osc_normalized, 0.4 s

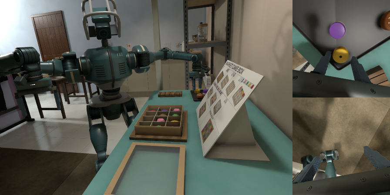R 397 -338 163, 0 0 -100, -1 -100 0, 110. L 142 588 45, 0 1 -100, 17 -98 -1, 51. Base. Camera 1153 -169 373, -90 32 -29, 36 93 -9

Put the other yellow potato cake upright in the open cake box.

[0.000, 0.000, 0.000, 0.000, 0.000, 0.000, -1.00, -0.004, -0.001, -0.089, 0.000, 0.000, 0.000, 0.13, 0.000, 0.000, 0.000]
